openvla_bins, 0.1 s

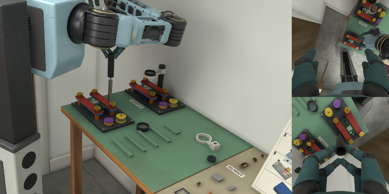R -139 -177 1477, -11 89 45, -99 -9 -5, 18, tips 19 -16 130, 19 18 131, -19 5 130, -19 -5 130. L -257 -383 1430, -8 89 45, 86 29 -42, 112, tips 19 66 131, 19 -66 131, -19 -66 131, -19 66 131. Base. Camera 759, 8 -89 -45

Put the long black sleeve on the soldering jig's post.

128 131 130 128 128 128 7 128 128 129 128 127 127 128 128 128 128 128 128 128 128 128 128 128 128 255 128 128 128 128 128 128 128 128 128 128 128 128 128 128 128
